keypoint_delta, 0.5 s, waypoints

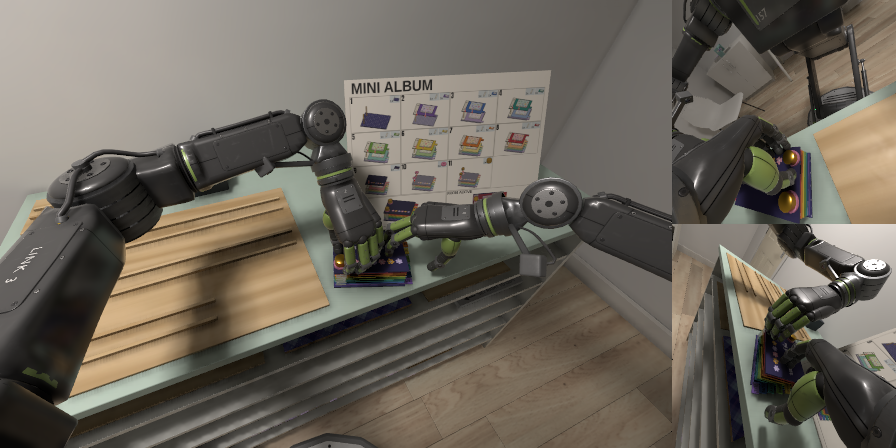R 137 421 329, -25 96 10, -92 -27 27, 67, tips 15 6 124, 23 88 125, 6 88 125, -10 40 66, -21 39 59. L 13 409 316, -1 100 -1, -48 0 87, 29, tips 13 -25 124, 21 -68 126, 4 -68 125, -13 -69 122, -27 -71 110. Base. Head 6 46. Camera 1270, 0 72 70, 100 0 0

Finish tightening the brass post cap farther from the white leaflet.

R497517501498496494525512487t500500500i500500500m500486501r500500500l500500500 L498504502485499472516499516t504500500i500500500m500500500r500500500l500500500 B500500500
